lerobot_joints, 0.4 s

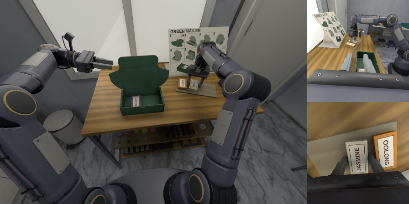R joints 8 39 2 52 -21 87 23, 582 -350 23, 0 0 -100, 48 88 0, 62. L joints -3 32 -15 60 63 98 84, 545 121 219, -2 -97 -24, -100 2 1, 30. Torso joints 273. Base. Camera 51 -11 485, 66 -9 -74, -14 -99 0
{"right_j1.pos": 8.0, "right_j2.pos": 38.7, "right_j3.pos": 2.2, "right_j4.pos": 51.8, "right_j5.pos": -21.3, "right_j6.pos": 87.2, "right_j7.pos": 22.7, "right_grip.pos": 56, "left_j1.pos": -3.2, "left_j2.pos": 32.0, "left_j3.pos": -14.9, "left_j4.pos": 59.8, "left_j5.pos": 63.1, "left_j6.pos": 98.5, "left_j7.pos": 84.0, "left_grip.pos": 27, "t1.pos": 273.1, "forward.pos": 0.0, "left.pos": 0.0, "turn_left.pos": 0.0}

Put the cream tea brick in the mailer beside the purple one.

{"right_j1.pos": 8.0, "right_j2.pos": 38.8, "right_j3.pos": 2.2, "right_j4.pos": 51.7, "right_j5.pos": -21.3, "right_j6.pos": 87.3, "right_j7.pos": 22.7, "right_grip.pos": 52, "left_j1.pos": -3.2, "left_j2.pos": 32.0, "left_j3.pos": -14.9, "left_j4.pos": 59.7, "left_j5.pos": 63.1, "left_j6.pos": 98.5, "left_j7.pos": 84.0, "left_grip.pos": 27, "t1.pos": 273.1, "forward.pos": 0.0, "left.pos": 0.0, "turn_left.pos": 0.0}
